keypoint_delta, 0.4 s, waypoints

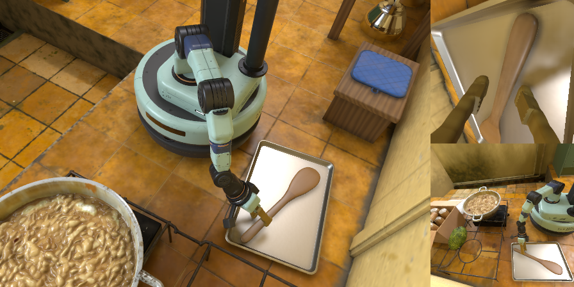R 201 884 355, 59 79 -17, -54 54 64, 37. Camera 924, 6 82 56, 100 -8 0

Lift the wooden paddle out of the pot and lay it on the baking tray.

R493469504511488485487511514
